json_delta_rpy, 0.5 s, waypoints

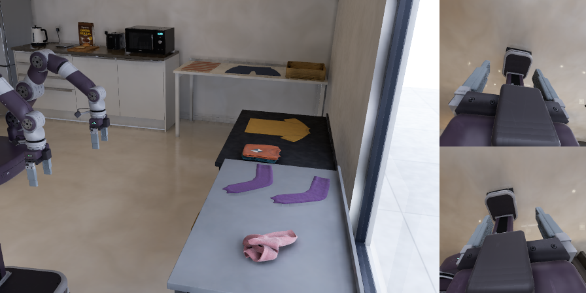R 357 -208 1019, 0 0 -100, 0 -100 0, 94. L 458 136 1038, 0 0 -100, 0 -100 0, 94. Base. Camera 1158 -1532 1723, -9 93 -37, 99 11 4

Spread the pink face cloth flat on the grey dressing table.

{"right": {"position": {"x": -0.1, "y": 0.1, "z": 19.2}}, "left": {"position": {"x": -0.3, "y": -0.2, "z": 19.1}}}
